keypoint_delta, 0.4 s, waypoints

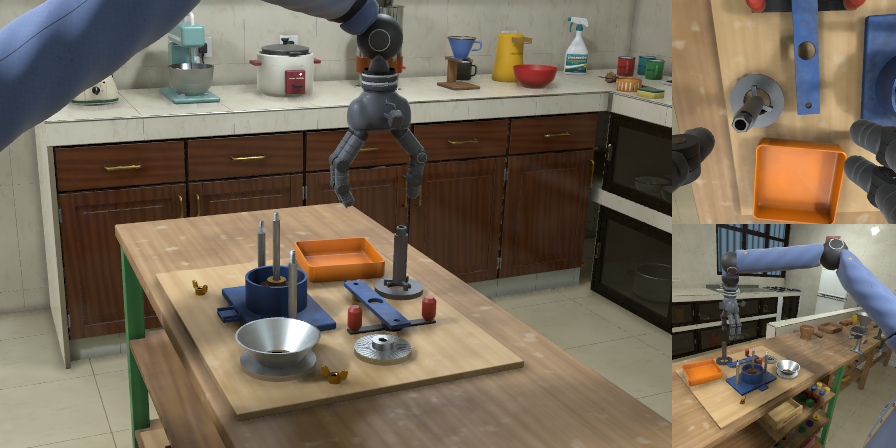R 82 406 1470, 2 100 1, -96 3 -26, 101, tips 0 -65 177, 15 59 178, -15 59 178. Base. Camera 616, 1 30 95, 100 -2 0

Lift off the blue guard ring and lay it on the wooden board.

R356484396543491529457490601t500482500i500522500m500521500 B500500500
